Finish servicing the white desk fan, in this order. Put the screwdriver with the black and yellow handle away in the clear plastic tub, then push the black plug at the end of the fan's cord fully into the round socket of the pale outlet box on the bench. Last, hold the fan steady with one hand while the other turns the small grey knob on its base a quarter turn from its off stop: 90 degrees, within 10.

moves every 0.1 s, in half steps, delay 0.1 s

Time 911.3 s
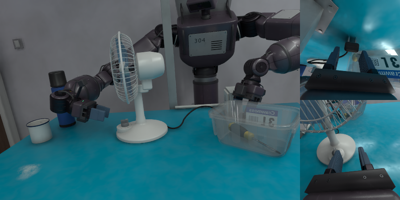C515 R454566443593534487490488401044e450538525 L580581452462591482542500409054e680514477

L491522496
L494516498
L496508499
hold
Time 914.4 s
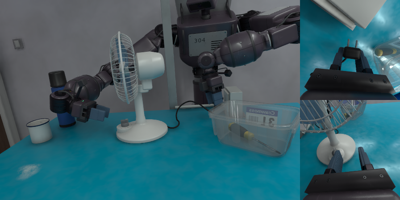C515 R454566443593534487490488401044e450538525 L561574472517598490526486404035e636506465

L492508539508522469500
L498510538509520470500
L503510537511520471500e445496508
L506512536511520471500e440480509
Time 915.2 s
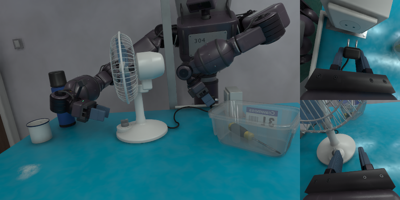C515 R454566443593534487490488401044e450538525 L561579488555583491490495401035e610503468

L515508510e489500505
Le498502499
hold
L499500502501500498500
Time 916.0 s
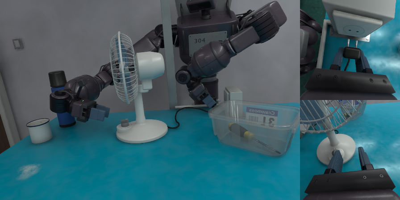C515 R454565443593534487490488401044e450538525 L564581491562578490485499401035e607502470

L517500500
L516500499
L514500498
L511500498
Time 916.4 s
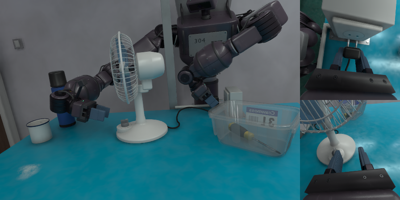C515 R454566443593534487490488401044e450538525 L567581491563577489485499401035e609502469

L508500499
L510500500
L511500498
L511500498
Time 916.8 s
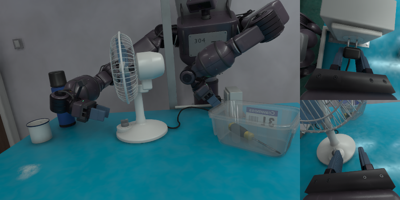C515 R454566443593534487490488401044e450538525 L569581491563577490485499401035e611502468

L515502496
L520502497
L520502497501500496500
hold
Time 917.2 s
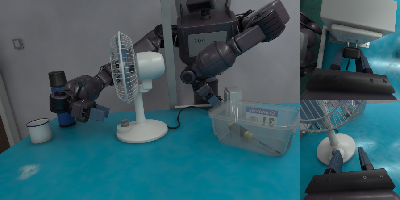C515 R453566443593534487490488401044e450538525 L569581491562578490486499401035e612502468

hold
hold
L507500497500502497500
L496500499
L493502500
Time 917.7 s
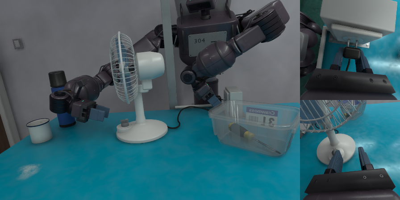C515 R453566443593534487490488401044e450538525 L569581491562578490486499401035e611502468

L494504501
L500504500
L504500501
L506500499
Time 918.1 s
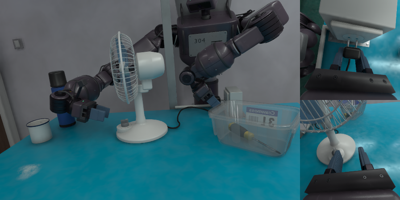C515 R453566443593534487490488401044e450538525 L568581490563577490485499401035e610502468

L506500499
L508500499
L510500500
L510500500
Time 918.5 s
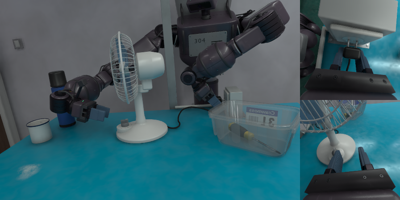C515 R453566443593534487490488401044e450538525 L569582490563577490485499401035e611502468

L511500498
hold
hold
hold
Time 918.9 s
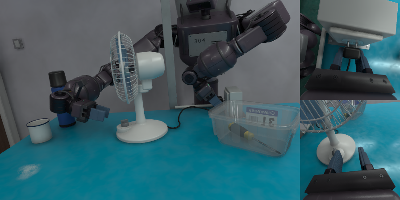C515 R453566443593534487490488401044e450538525 L570582490562578490485499401035e612502468

L518502496500500497500
L529504494499498494500
L536504491
L539506491497498493500
L544508490497498490500
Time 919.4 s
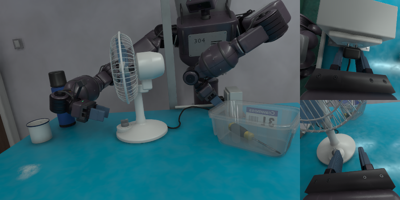C515 R453566443593533487490488401044e450538525 L572582490563577492486500401035e614502467

L547510489
L545510488
L537510489
L525510493499500494500
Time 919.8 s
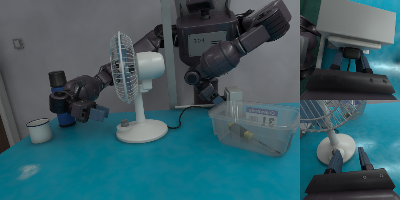C515 R453566443593533487490488401044e450538525 L574581490564576491487500401035e615502467

L512508496498502499500
L501504498499502502500
L492502501499504504500
L489502502
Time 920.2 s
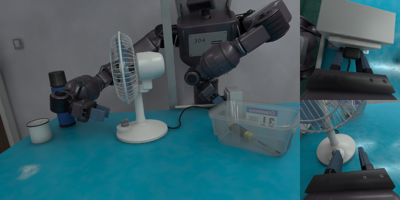C515 R454566443593534487490488401044e450538525 L574581490564576491487500401035e615502467

hold
hold
L489502502499502504519
hold
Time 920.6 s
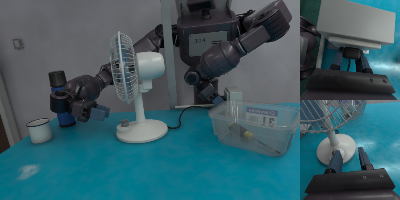C515 R454566443593534487490488401044e450538525 L574581490564576490486500401035e615502467

hold
hold
L497494500
L486478502
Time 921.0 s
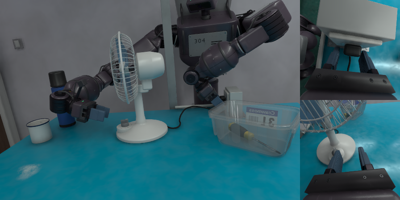C515 R453566443593534487490488401044e450539526 L572581490563577490485499401054e614502467

L469460505500496500500
L458448504498478503500
L454442499498456506500e493474503
L456450496499442509500
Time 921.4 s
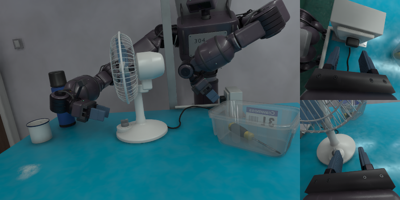C515 R454565443593534487490488401044e450538525 L565572491562578496496498400054e611498468

L458460497497436510500
L461468497499434509500
L462470495500434507504
L465474497501436508500
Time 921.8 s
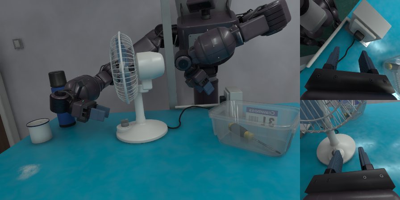C515 R454566443593534487490488401044e450538525 L556564490552582523543498410054e613496468

L466478496503438510500e523498495
L466482496505440511500
L466484496507440510500
L468488497509440511500
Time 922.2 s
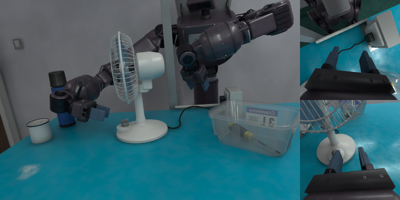C515 R454566443593534487490488401044e450538525 L549559489530584545579505439058e618496466

L470490498509440511500
L471492496512442511500e540512496
L471492496512442511500
L470492494511442513500
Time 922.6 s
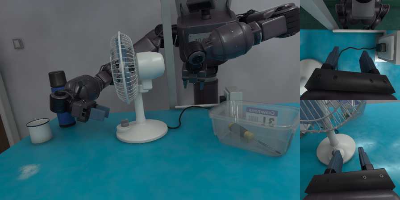C515 R453565443593534487490488401044e450538525 L542556488500581559597515480058e626500465

L472494495512444514500
L473496493514444512500
L473496493514444512500
L473496490512444514500e540510502
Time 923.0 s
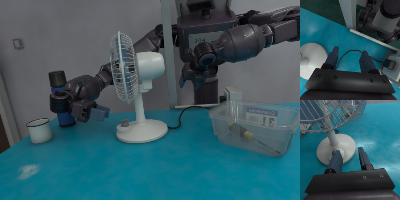C515 R454566443593534487490488401044e450538525 L536555487467574559594523524058e635504465

L471498489512444514500e536506501
L469498488514444515500e529506501
R499502502 L469500485514444515500
R501504508503500500500 L466502483516444516500
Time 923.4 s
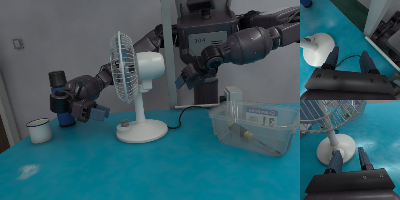C515 R454566443593534487490488401044e450538525 L529554484437563546573527563058e643506465

R506508519504498498500 L464504482514446518500
R509516529508496496500 L462506478514450518500
R511520533511496495500 L460508477513452519500
R513522534509494494500 L456512476514454522500e426418497
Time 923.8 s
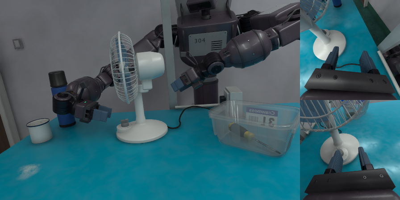C515 R455567446594533489492492401044e449541529 L522555481419552527544526586058e643503465

R515522535509492494500 L452514474515456523500e414438503
R521524532509492494500 L449524461516456526500e423494504
R525524527506490495500 L442528457514458532500
R522520518 L446530462511464530500
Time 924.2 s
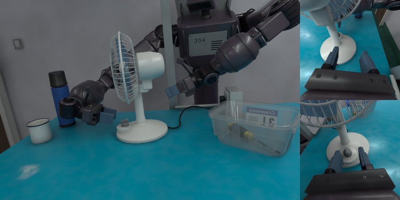C515 R459573455596529497497500400044e448545534 L511559474405531499505518598058e627493465

R519514508501496498500 L456524469510472524500
R512504504 L473512483504484515500
R506502502 L490506493501494506500
hold
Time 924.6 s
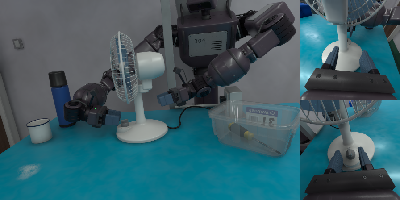C515 R463575456596528500500500400044e448548536 L503564468403518484486513598058e620506466

hold
L487504494502492501497
L473508486502484504497
L457512477503480510500
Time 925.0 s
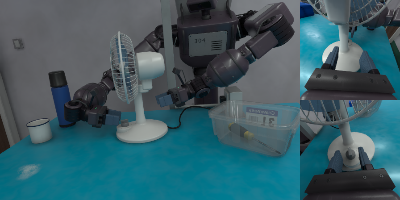C515 R463575456596528500500501400044e448548536 L501564467403517480482511598056e619507467

L449518469504478518500e455554522
R507504500 L444522465507480525500e455574529
R513508502 L444520465509486526500e456580535
R519512504 L448514470506494519500e458556532
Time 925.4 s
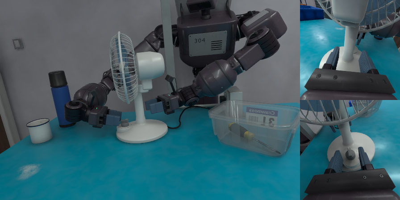C515 R463576456596528500500500400044e449548536 L492567462405507468469505595055e609518471

R519510504498498499500 L453504479
R517508504 L463500486
R513504502 L475500490
R506504502 L486500495
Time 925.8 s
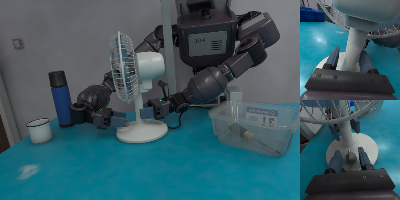C515 R468578457596527501501500400044e449550538 L481569457406500466466500594055e601526477

R502502501
hold
R500500500500500500460 L502500501500500500475
R500500500500500500460
R500500500500500500460
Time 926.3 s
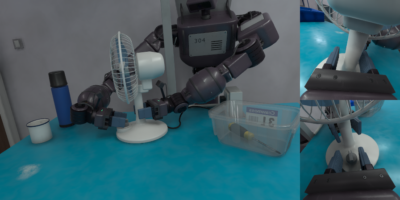C515 R468578457596527501501500400044e449550538 L480569456406500466466500594055e599526478

hold
hold
R500500500500500500465
hold
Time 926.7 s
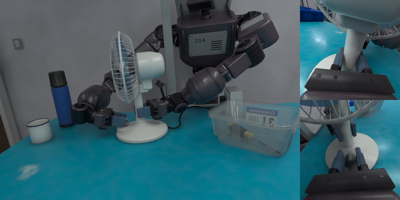C515 R468578457596527500500500400031e450550538 L480569457406500467467500594033e599526478

L503500492500498500496
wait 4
R499500502502506501500
R500500500502516501500
R500500500502526501500
R500500500503532500500
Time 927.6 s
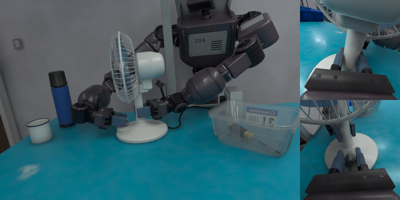C515 R468578457596528495495500400031e449551541 L480569457406500467467500594033e599526478

R499500502501534498500
R499500502501534498500
R499500502501532498500
R499498502503532500500
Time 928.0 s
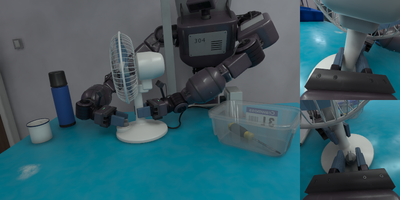C515 R468579456592527471470500405031e446555553 L480569457406500467467500594033e599526478

R499498502503532500500
R499498502503534500500
R499498502501534498500
R499498502501532498500
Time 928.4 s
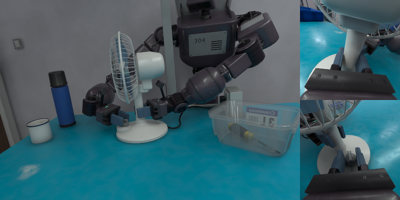C515 R468579456584528453451500413031e445557565 L480569457406500467467500594033e599526478

R498498503501526498500
R499498504501520498512
R499498504501512498500
hold
